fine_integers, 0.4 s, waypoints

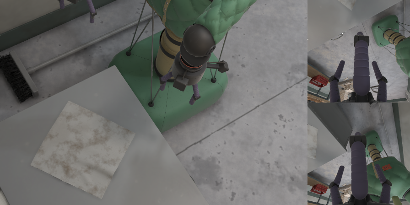R 501 27 1041, 1 0 -100, 3 -100 0, 101. L 405 410 1074, 1 0 -100, 3 -100 0, 90. Camera 919 802 2252, -32 -30 -90, -83 54 12
50094,2705,104076,31388,459,102,10143,40504,41026,107417,31381,512,126,9007

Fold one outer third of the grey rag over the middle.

57326,11159,98932,30976,5320,1679,5603,46788,40874,100739,30749,6175,1678,5584
